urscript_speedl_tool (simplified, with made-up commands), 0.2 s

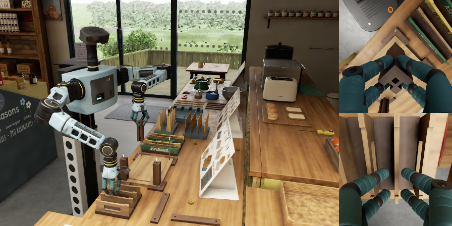R -258 802 1138, 0 100 0, -25 0 -97, 16, tips 19 -16 131, 19 16 131, -19 16 131, -19 -16 131. L -173 661 1605, -1 100 1, 87 0 50, 4, tips 19 9 131, 19 -11 130, -19 -13 131, -19 14 130. Base. Camera 1676, 0 35 94, 100 0 0

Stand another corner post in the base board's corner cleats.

right: speedl(in_tool([0.000, 0.000, 0.000, 0.00, 0.00, 0.00]), a=5)
right: rq_move(217)
right: set_thumb([0.000, 0.000, 0.000])
right: set_index([0.000, 0.000, 0.000])
right: set_middle([0.000, 0.000, 0.000])
right: set_ring([0.000, 0.000, 0.000])
left: speedl(in_tool([-0.002, 0.000, 0.179, 0.00, 0.00, 0.00]), a=5)
left: rq_move(255)
left: set_thumb([0.000, 0.000, 0.000])
left: set_index([0.000, 0.000, 0.000])
left: set_middle([0.000, 0.000, 0.000])
left: set_ring([0.000, 0.000, 0.000])
set_base([0.000, 0.000, 0.00])
